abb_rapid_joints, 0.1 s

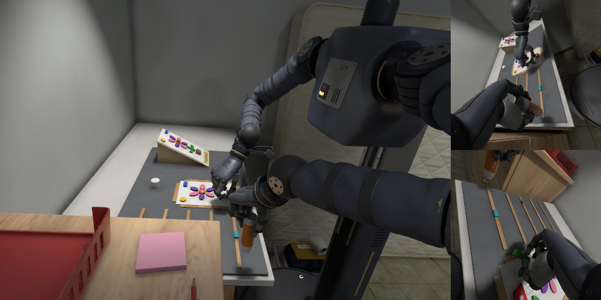R joints 29 45 -78 123 11 -58 47, 358 -77 42, 0 0 -100, 80 60 0, 2, tips 18 34 106, 18 57 108, 7 44 69, -10 41 61, -22 40 55. L joints 55 71 -87 129 73 -38 -18, 345 175 132, 0 0 -100, -29 96 0, 22, tips 16 -31 124, 24 -68 126, 6 -67 125, -10 -43 56, -22 -42 51. Torso joints 750. Base. Camera 509 637 531, -17 -90 -40, -98 15 9
T_ROB_R: MoveAbsJ [29.2,45.4,-77.7,123.4,11.0,-57.7,47.5], vmax, fine, tool0;
T_ROB_R: g_MoveTo 1.6;
T_ROB_R: Set_thumb [17.5,33.8,106.2];
T_ROB_R: Set_index [18.5,56.8,107.7];
T_ROB_R: Set_middle [6.5,44.0,69.2];
T_ROB_R: Set_ring [-10.4,41.3,61.3];
T_ROB_R: Set_little [-21.8,40.5,55.3];
T_ROB_L: MoveAbsJ [54.7,71.4,-86.6,129.2,73.0,-38.3,-18.4], vmax, fine, tool0;
T_ROB_L: g_MoveTo 21.7;
T_ROB_L: Set_thumb [16.2,-30.8,123.8];
T_ROB_L: Set_index [23.6,-67.5,125.6];
T_ROB_L: Set_middle [6.2,-67.5,124.9];
T_ROB_L: Set_ring [-10.1,-43.2,55.7];
T_ROB_L: Set_little [-21.8,-41.6,51.0];
Set_torso [750.5];
Set_base [0.0,0.0,0.0];

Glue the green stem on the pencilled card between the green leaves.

T_ROB_R: MoveAbsJ [33.8,49.6,-80.3,122.0,19.6,-49.0,37.4], vmax, fine, tool0;
T_ROB_R: g_MoveTo 0.0;
T_ROB_R: Set_thumb [17.5,34.6,105.0];
T_ROB_R: Set_index [18.7,54.6,106.5];
T_ROB_R: Set_middle [6.4,43.9,69.8];
T_ROB_R: Set_ring [-10.5,41.5,61.4];
T_ROB_R: Set_little [-21.5,40.4,55.1];
T_ROB_L: g_MoveTo 6.7;
T_ROB_L: Set_thumb [17.9,-56.1,114.4];
T_ROB_L: Set_index [21.1,-53.4,121.6];
T_ROB_L: Set_middle [6.2,-55.3,120.6];
T_ROB_L: Set_ring [-10.2,-43.5,55.4];
T_ROB_L: Set_little [-21.4,-41.6,51.0];
